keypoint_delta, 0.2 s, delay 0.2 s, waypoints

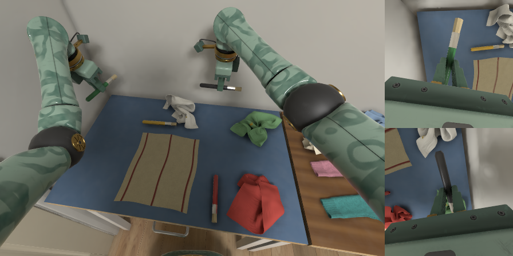R 101 402 508, 2 99 11, 17 -11 98, 14. L -331 403 498, 12 96 25, 91 -1 -41, 14. Base. Head 0 52. Camera 1376, 0 79 62, 100 0 0

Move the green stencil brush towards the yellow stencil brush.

R498506483501500505499501496 L510506492497501501506501498 B500500500 E500500
